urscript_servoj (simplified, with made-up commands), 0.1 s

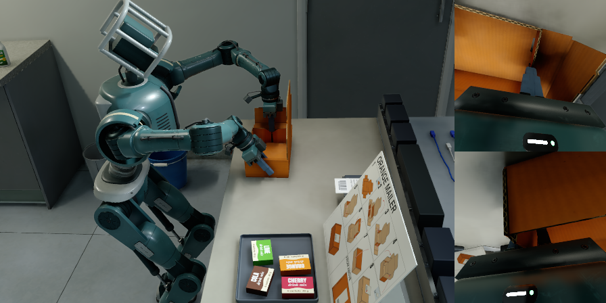R joints 105 23 -116 116 -123 70 -75, 481 -58 33, 58 0 -81, 2 100 1, 23. L joints 97 40 -95 98 95 -88 56, 477 165 69, 1 -2 -100, 3 100 -1, 0. Torso joints 337. Base. Camera 596 -1465 1001, -15 83 -53, 99 13 -9
right: servoj([1.8350, 0.3966, -2.0222, 2.0180, -2.1543, 1.2288, -1.3155])
right: rq_move(202)
left: servoj([1.6937, 0.6903, -1.6625, 1.7035, 1.6650, -1.5287, 0.9779])
left: rq_move(255)
set_torso([0.337])
set_base([0.000, 0.000, 0.0000])

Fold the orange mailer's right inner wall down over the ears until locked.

right: servoj([1.8447, 0.4024, -2.0201, 2.0185, -2.1391, 1.2355, -1.3300])
right: rq_move(205)
left: servoj([1.6783, 0.6849, -1.6749, 1.6928, 1.6544, -1.5193, 0.9740])
set_base([0.000, 0.000, -0.0004])
